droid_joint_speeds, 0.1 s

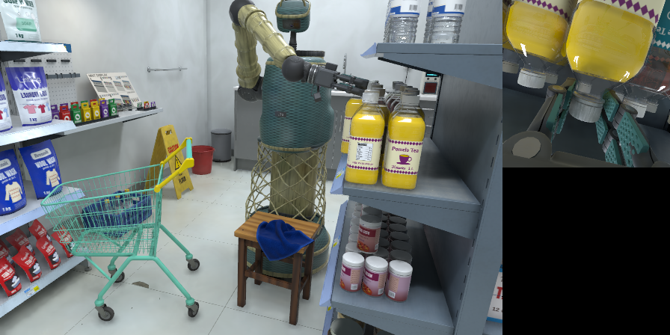R joints 136 -9 41 83 -101 44 58, 714 434 1114, -7 97 -21, -100 -7 0, 40. Torso joints 491. Base. Camera 1953 558 1195, -89 -36 -29, -38 92 2

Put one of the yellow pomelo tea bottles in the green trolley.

[0.11, 0.29, -0.18, 0.30, -0.07, 0.19, -0.10, 0.73, 0.001, 0.000, 0.000, 0.00]
